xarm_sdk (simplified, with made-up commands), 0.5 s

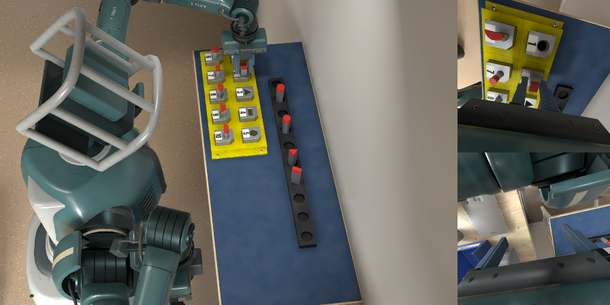R 180 -281 304, 0 0 -100, 0 100 0, 110. L 387 463 35, 0 0 -100, 100 -1 0, 25. Base. Camera 218 -812 1429, 6 58 -81, 99 -11 -1
right.set_servo_cartesian([179.9, -281.1, 303.9, 179.7, -0.1, -180.0])
right.set_gripper_position(850)
left.set_servo_cartesian([386.5, 463.5, 34.7, -179.9, -0.2, 89.6])
left.set_gripper_position(190)
base.move(0.0, 0.0, 0.0)

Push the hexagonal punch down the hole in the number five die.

right.set_servo_cartesian([179.9, -281.1, 304.0, 179.8, -0.1, -180.0])
left.set_servo_cartesian([394.6, 455.3, 75.7, -180.1, -0.2, 88.3])
left.set_gripper_position(214)
base.move(0.0, 0.1, 0.0)
